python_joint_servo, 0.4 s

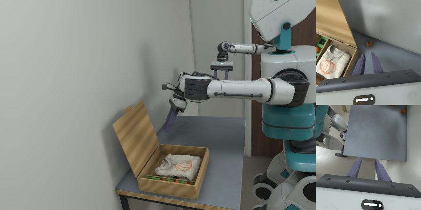R joints 94 82 -80 116 -65 84 -56, 382 -284 171, 7 43 -90, 100 1 8, 50. L joints 101 26 -103 96 -108 87 104, 562 157 108, 39 26 -88, 55 -83 0, 24. Torso joints 307. Base. Camera 125 1075 609, 43 -84 -34, -90 -40 -14
right.servo_j([1.633, 1.429, -1.391, 2.023, -1.136, 1.468, -0.977])
right.gripper.move(0.050)
left.servo_j([1.760, 0.452, -1.798, 1.675, -1.889, 1.526, 1.824])
left.gripper.move(0.024)
torso.move(0.307)
base.move(0.000, 0.000, 0.000)

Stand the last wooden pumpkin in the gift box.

right.servo_j([1.633, 1.429, -1.391, 2.021, -1.134, 1.469, -0.977])
left.servo_j([1.743, 0.403, -1.824, 1.554, -1.895, 1.473, 1.776])
